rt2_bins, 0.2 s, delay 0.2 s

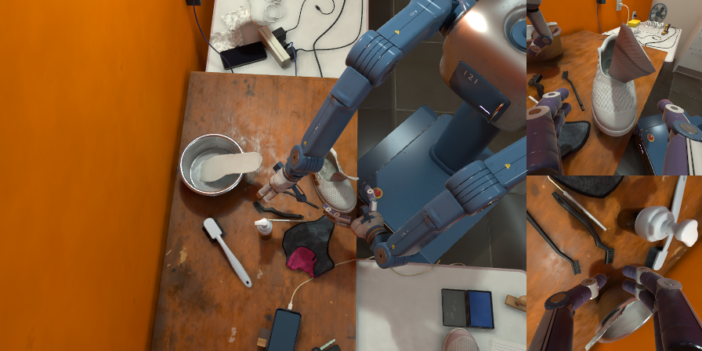R 680 -225 108, 39 -21 -90, 92 5 39, 22, tips 0 -20 145, 12 19 147, -12 19 147. L 516 -59 90, -22 -86 -47, -97 25 0, 125, tips 0 71 146, 12 -71 147, -12 -70 147. Camera 992 173 1576, -21 -29 -93, -76 65 -3

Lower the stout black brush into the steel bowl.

0 129 132 119 131 145 152 211 128 128 128 128 128 128 128 128 128 135 152 148 128 128 128 4 128 128 128 128 128 128 128 128 128
